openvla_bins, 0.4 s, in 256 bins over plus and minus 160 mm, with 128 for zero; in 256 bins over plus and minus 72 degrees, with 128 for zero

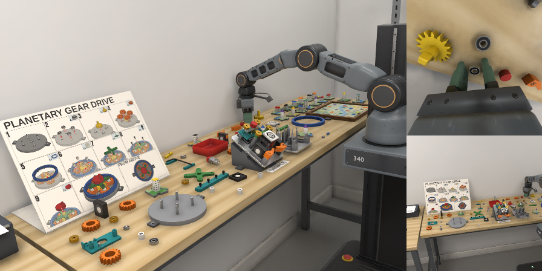R 205 -73 1787, 7 95 30, -6 30 -95, 31. Base. Camera 482, -7 -95 -29

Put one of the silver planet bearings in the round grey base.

128 129 128 128 128 128 26 128 128 128
